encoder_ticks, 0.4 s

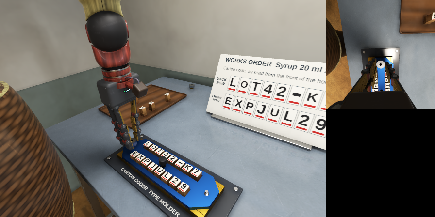R joints 37 25 33 122 -74 0 -30, 314 -209 63, 0 0 -100, 92 -39 0, 26. Torso joints 400. Base. Camera -24 -451 370, 81 33 -49, 32 -94 -9
2465,2337,2423,3433,1211,2046,1705,26,400,0,0,2048

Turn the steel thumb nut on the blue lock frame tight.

2465,2328,2438,3425,1291,2048,1779,0,400,0,0,2048
